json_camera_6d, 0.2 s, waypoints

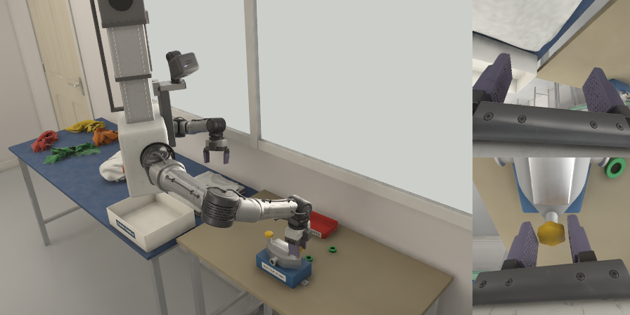R 222 327 1620, 6 89 45, 58 -39 71, 41. L -97 16 2185, 0 99 12, 91 5 -42, 94. Base. Camera 1173, -6 -89 -45
{"right": {"position": [0.222, 0.327, 1.620], "rotation": [-0.810, -0.219, 0.545, 0.584, -0.392, 0.711], "gripper": 0.041}, "left": {"position": [-0.097, 0.016, 2.185], "rotation": [0.418, -0.106, 0.902, 0.908, 0.047, -0.415], "gripper": 0.094}, "base": [0.000, 0.000, 0.000]}

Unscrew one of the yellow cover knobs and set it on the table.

{"right": {"position": [0.222, 0.327, 1.620], "rotation": [-0.409, -0.385, 0.827, 0.911, -0.231, 0.343], "gripper": 0.041}, "left": {"position": [-0.096, 0.016, 2.184], "rotation": [0.418, -0.106, 0.902, 0.908, 0.047, -0.415], "gripper": 0.094}, "base": [0.000, 0.000, 0.000]}
